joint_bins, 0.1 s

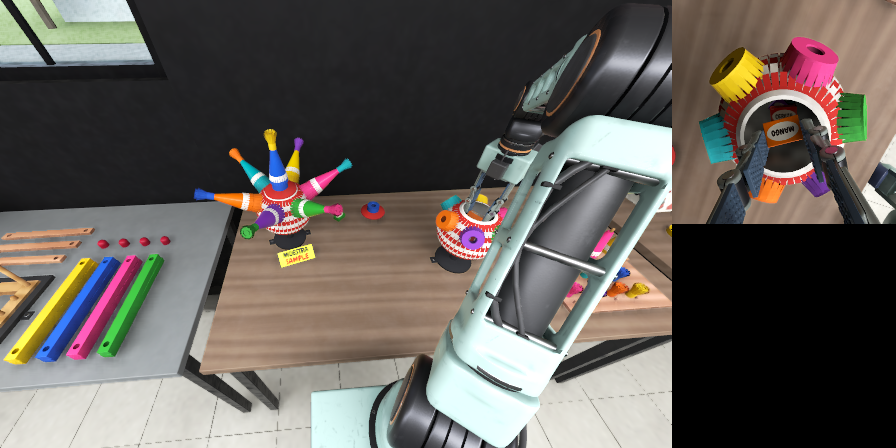R joints 36 28 3 86 -2 65 21, 473 -298 206, 1 0 -100, -81 -58 0, 40. Torso joints 342. Base. Camera 1 129 661, 70 -5 -71, -7 -100 0

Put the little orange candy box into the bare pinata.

128 127 128 129 128 127 128 102 128 128 128 128
